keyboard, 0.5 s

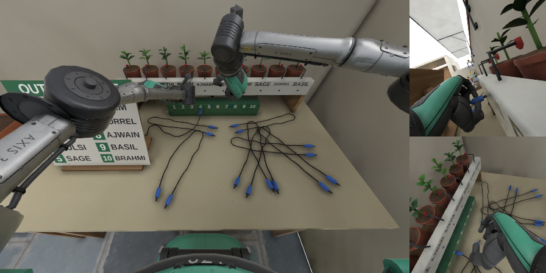R 67 274 449, -38 74 55, 90 44 3, 14, tips 17 27 106, 17 68 108, 6 43 74, -10 40 66, -21 39 60. L -256 364 538, -63 69 36, 74 67 -1, 1, tips 17 -37 106, 18 -61 107, 6 -46 62, -11 -44 55, -22 -42 51. Base. Head 0 43. Camera 490, 0 77 64, 100 0 0

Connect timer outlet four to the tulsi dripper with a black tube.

L> f1 w5 x1 thumb 2 -13 -9 index 3 12 -9 middle 0 0 1 ring 0 1 1 little 1 0 1
